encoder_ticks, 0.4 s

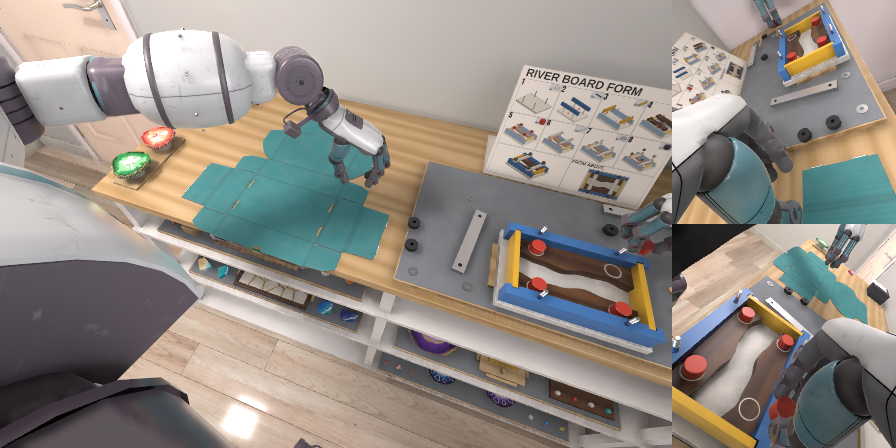R joints 69 41 -54 69 100 -91 -85, 727 -283 134, 1 -1 -100, -28 96 -1, 19, tips 21 39 153, 30 80 155, 5 77 154. L joints 62 71 -64 115 89 -50 -24, 561 280 146, 0 0 -100, -50 86 0, 33, tips 21 -32 153, 30 -85 155, 6 -84 154. Torso joints 554. Base. Camera 108 40 675, 49 32 -81, 55 -84 0
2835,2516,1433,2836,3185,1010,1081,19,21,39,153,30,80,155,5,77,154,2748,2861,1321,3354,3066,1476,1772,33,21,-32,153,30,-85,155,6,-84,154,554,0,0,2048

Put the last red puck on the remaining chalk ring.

2825,2530,1420,2879,3200,991,1050,5,22,52,149,29,70,151,6,72,152,2749,2861,1322,3355,3065,1475,1773,32,21,-31,153,30,-85,155,6,-84,154,554,0,0,2048
